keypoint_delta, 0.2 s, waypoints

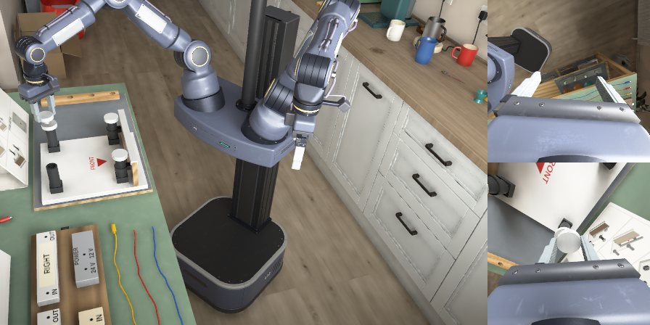R -563 856 1228, 0 100 0, -53 0 -85, 46. L 199 683 908, 0 100 0, -13 0 -99, 110. Base. Camera 1879, 6 63 78, 100 -9 0

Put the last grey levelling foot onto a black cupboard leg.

R520500446474501499525500500 L500500500
